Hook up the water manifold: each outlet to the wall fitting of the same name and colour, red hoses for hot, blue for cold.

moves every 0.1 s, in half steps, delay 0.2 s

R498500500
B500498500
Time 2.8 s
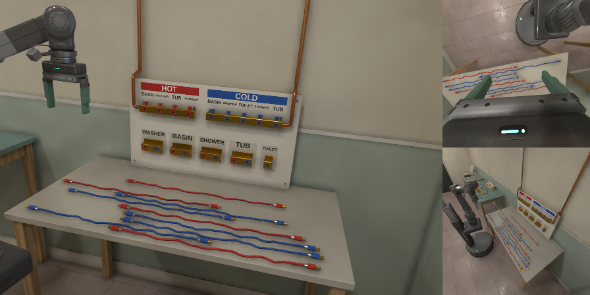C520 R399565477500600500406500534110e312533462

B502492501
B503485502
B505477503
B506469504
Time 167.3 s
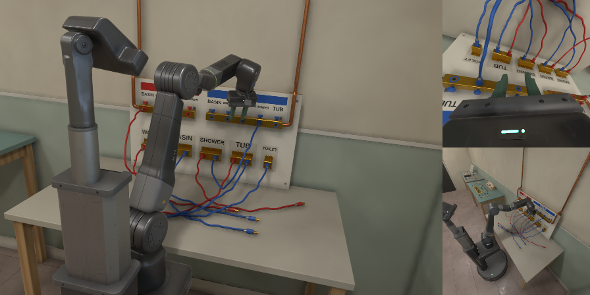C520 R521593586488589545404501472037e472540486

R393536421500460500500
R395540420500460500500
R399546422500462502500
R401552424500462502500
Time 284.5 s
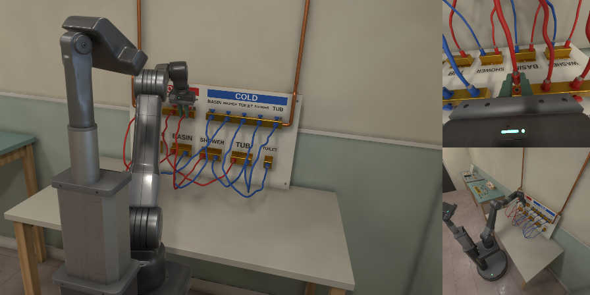C520 R466603623508593535402500522017e451549510

hold
R502498496
R504500496
hold
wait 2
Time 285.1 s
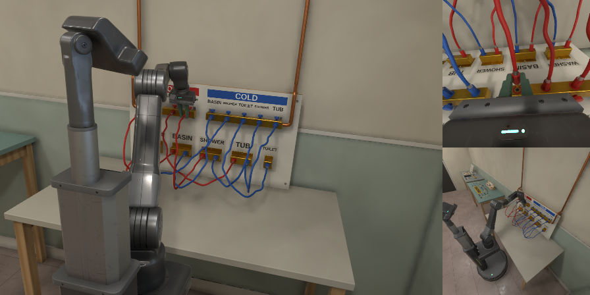C520 R466603622508593535402500522017e451549510

R500498500
R502496504
R502496506498500500500
R504498508
R504496508
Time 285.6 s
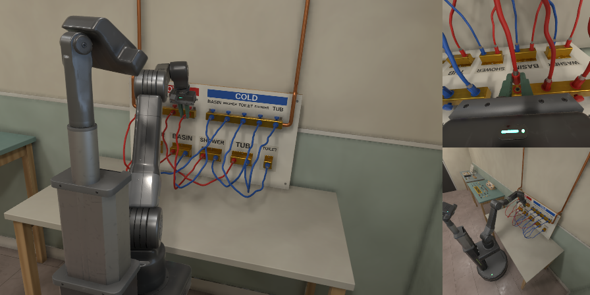C520 R467603623508593535402500522017e451550510

R503496508498500502500
R503498508
R503500510
R503496508
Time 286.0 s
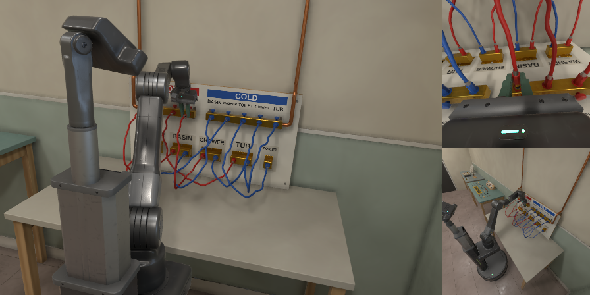C520 R467603625507594533402500522017e451552514

R503498508
R505498510
R505498510
R505498510502502500500
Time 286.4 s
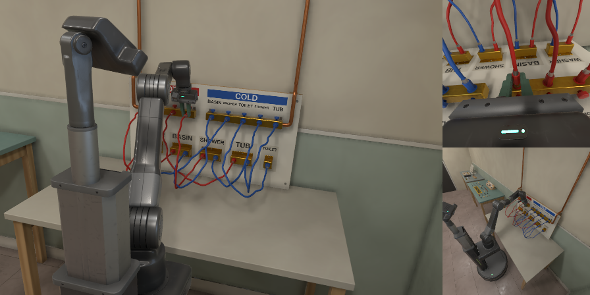C520 R468603628507594533402500522017e451554516

R505498510
R505498512
R505500514
R505500516504500500500
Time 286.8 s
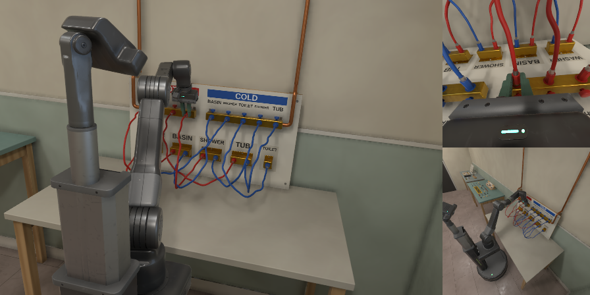C520 R468603630507594533403500522017e451555519

R507502518
R507502522
R508504524
R508504524
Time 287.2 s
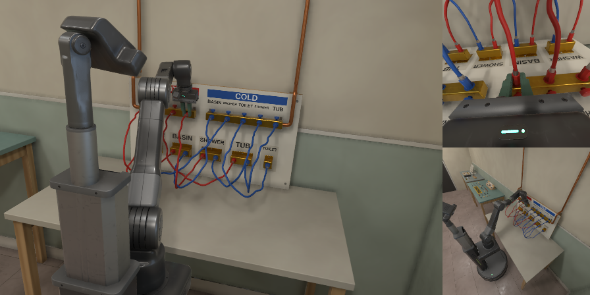C520 R468603631507594533402499522017e451557521

R508504528506500498500
R510504533
R502504506500500500500
hold
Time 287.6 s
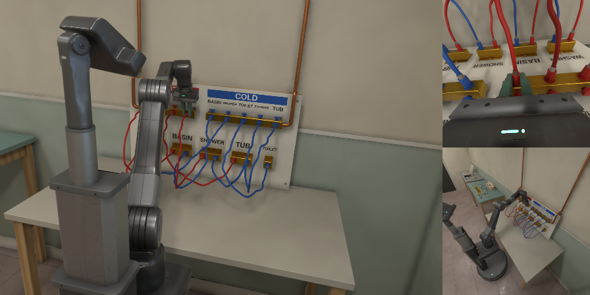C520 R468603631507595532402500522017e451559523

hold
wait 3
R502502504
hold
R502502502
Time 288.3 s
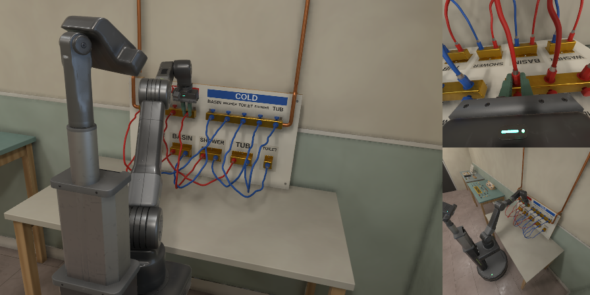C520 R468603631507595531402500522017e451558522

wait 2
R502502500500500500520
R502500498
hold
R500496496
R499484490
R497470480
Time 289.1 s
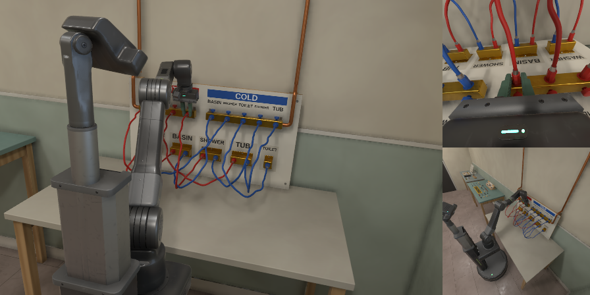C520 R468604631507595531402500522032e451558522

R494452464502500500500
R493436446504500500514
R491432418510500499500
R491440396516500497515
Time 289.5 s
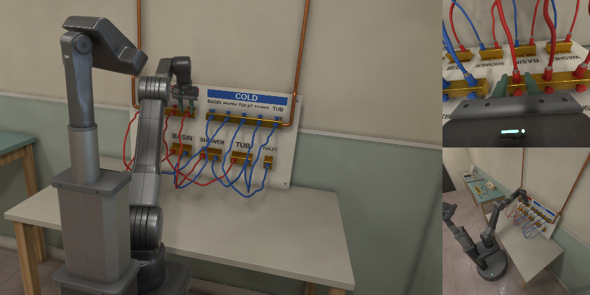C520 R468598628507595531402500522037e451555518

R491448382522500495500
R490456378522500495516
R492460376522500495500
R492460376522500495515
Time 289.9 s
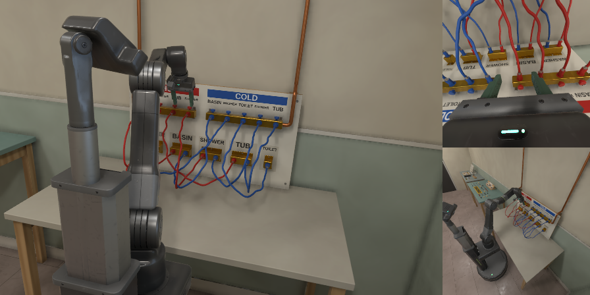C520 R466585607509590542402500522066e451540491

R492460374522500495500
R492460378522500495510
R493464394520500497500
R494472412516500497504
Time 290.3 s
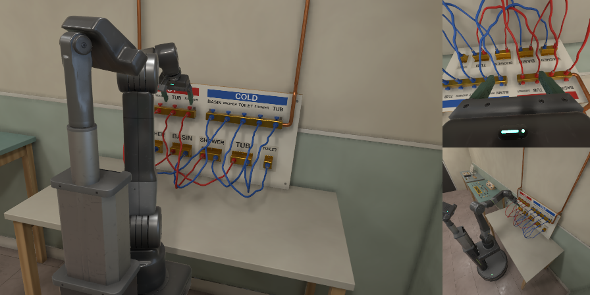C520 R464576580513581557402500522097e454533455

R496482440510500497500
R498488464506500500500
R499494486
hold
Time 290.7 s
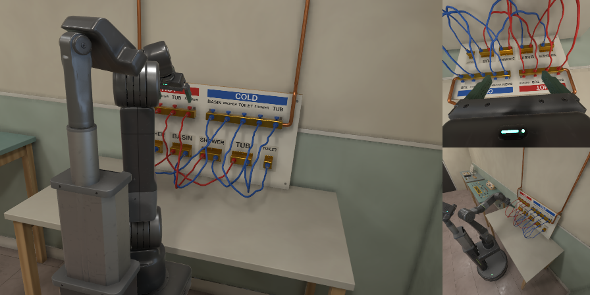C520 R462570561515573567402500522110e459535430

hold
hold
hold
R500502502
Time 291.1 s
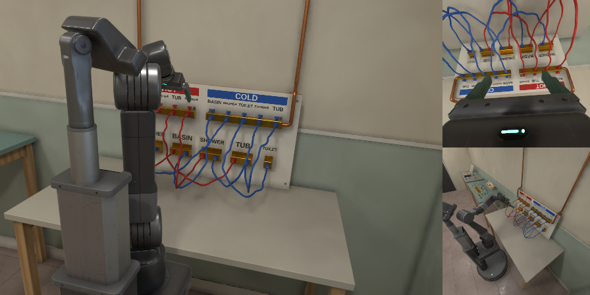C520 R462569559514572568402499522110e460536428

hold
hold
hold
R510504501500500500496
R526508500498500500484
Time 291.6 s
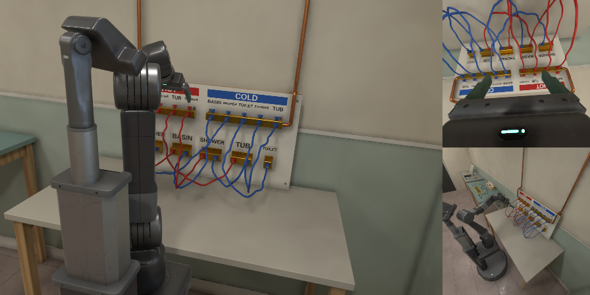C520 R462569559514572568402499522110e460536428

R550512501496500502500
R572518501494500502467
R596524504492500501500
R613528505490500501481
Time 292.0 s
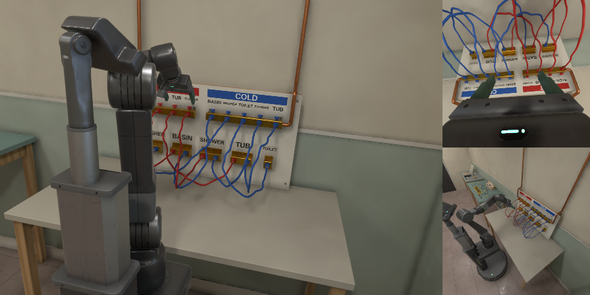C520 R470571559514573567402499522084e457536428

R623532504488502501500
R625532504488502501482
R623536506488500501500
R619540511490500501491
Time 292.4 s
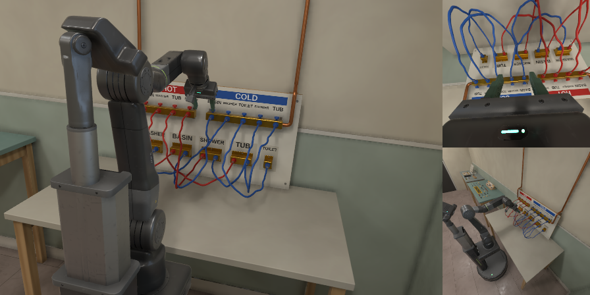C520 R495578560513578561402499522046e451534437

R599544518492502501500
R578548523494502500496
R556552529496502500500
R542556531496500500500
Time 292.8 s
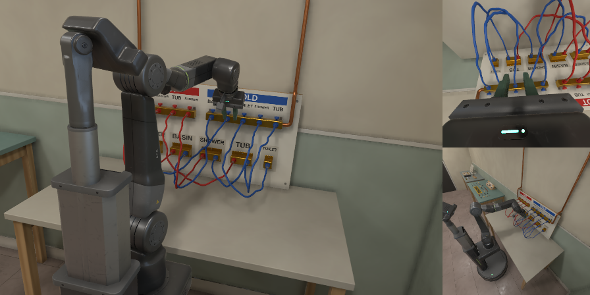C520 R518587563512583555402499522026e455533455

R530558536
R522560539
R515560541
R513560539
